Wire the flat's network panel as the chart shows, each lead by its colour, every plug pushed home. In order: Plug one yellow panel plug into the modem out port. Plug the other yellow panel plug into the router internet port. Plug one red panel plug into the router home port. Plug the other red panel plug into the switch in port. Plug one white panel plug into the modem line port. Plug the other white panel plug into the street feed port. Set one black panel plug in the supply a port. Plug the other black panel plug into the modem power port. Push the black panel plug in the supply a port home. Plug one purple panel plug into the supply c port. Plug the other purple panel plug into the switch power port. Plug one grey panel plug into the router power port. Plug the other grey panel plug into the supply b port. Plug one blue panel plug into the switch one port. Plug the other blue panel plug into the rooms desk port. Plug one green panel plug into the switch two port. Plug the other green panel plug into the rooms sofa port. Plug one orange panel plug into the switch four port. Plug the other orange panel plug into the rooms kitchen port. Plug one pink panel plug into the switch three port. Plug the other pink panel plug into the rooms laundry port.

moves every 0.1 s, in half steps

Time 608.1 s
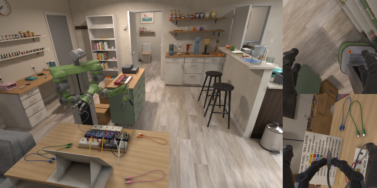C525 R360670536461555426493578562126t518416643i518582643m482510646r482486647e325678608 L445730657500600500420500440126t518574647i518426647m482426647r482574647e377695680

R623480508503490470500
R624486505507492468500
R623494503513494466500
R623500503516496464500
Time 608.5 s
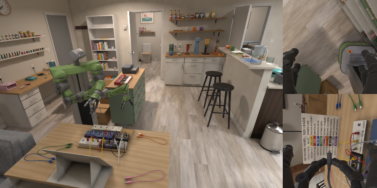C525 R386668538477565427507575565126t518416643i518582643m482510646r482486647e338667606 L445730657500600500420500440126t518574647i518426647m482426647r482574647e377695680

R622512501521500460500e565460473 Le502498499
R620522500525504455500
R615536496529508452500
R610546495533512450500
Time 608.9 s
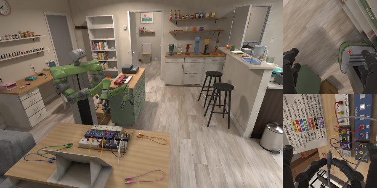C525 R412672539496580440529559576126t518416643i518582643m482510646r482486647e350657601 L445730657500600500420500439126t518574647i518426647m482426647r482574647e377695680

R600562495536516447500
R590574495538520446500
R575586495539524448500
R560594494537524452500
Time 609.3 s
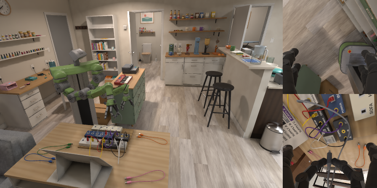C525 R432687539519590461555524580126t518416643i518582643m482510646r482486647e354655594 L445730657500600500420500440126t518574647i518426647m482426647r482574647e377695681

R545606495526516467500
R533618494511508485500
R519618496503502493500
R506608498
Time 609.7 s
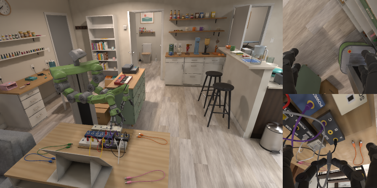C525 R441709538529591469563506577126t518416643i518582643m482510646r482486647e354665592 L445730657500600500420500440126t518574647i518426647m482426647r482574647e377695681

R498592497
R495572496
R494552499
R496536501
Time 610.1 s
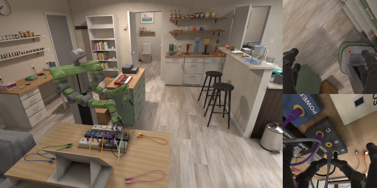C525 R441725538530590469563506577126t518416643i518582643m482510646r482486647e353672592 L445730657500600500420500440126t518574647i518426647m482426647r482574647e377695681

R496520501
hold
hold
hold
